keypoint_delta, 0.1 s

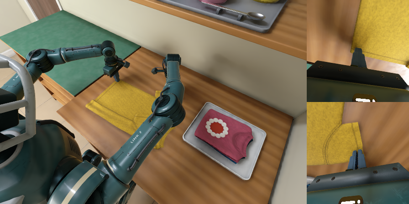R 82 670 563, 1 100 0, 2 0 100, 4. L -218 670 657, 1 100 1, -53 1 -85, 0. Base. Camera 1492, -1 81 59, 100 1 0

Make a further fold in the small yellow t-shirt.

R500497498499499469501500529 L501497499480500471515500529 B500500500
